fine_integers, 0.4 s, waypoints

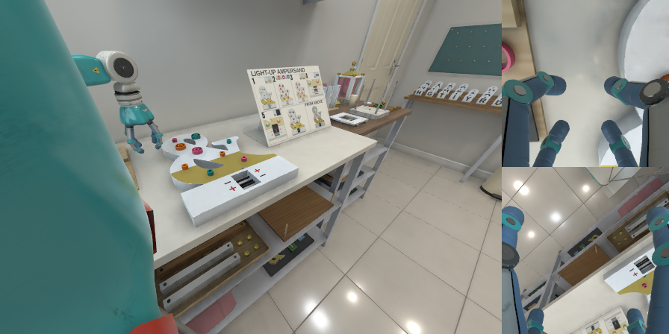R 351 48 383, 0 0 -100, 0 100 0, 126, tips 0 -73 123, 72 0 123, 0 72 123, -72 0 123. L 172 651 75, 0 1 -100, 74 67 1, 49, tips 0 31 123, 32 0 123, 0 -31 123, -31 0 123. Base. Head 52 34. Camera 131 69 318, 51 65 -57, 78 -62 0
35072,4753,38319,1,-31396,2,12610,0,-7257,12321,7237,0,12328,0,7238,12328,-7237,0,12328,17197,65066,7470,-12684,-28718,-215,4933,0,3132,12332,3155,0,12278,0,-3141,12329,-3144,0,12332,0,0,0,8998,6004

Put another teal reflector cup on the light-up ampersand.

35078,4745,38315,-1,-31407,-6,12610,0,-7253,12323,7235,0,12329,0,7235,12329,-7235,0,12329,2180,65618,7427,-13160,-28516,-136,4907,0,3141,12364,3171,0,12272,0,-3104,12335,-3130,0,12339,1,-1,0,8977,5974
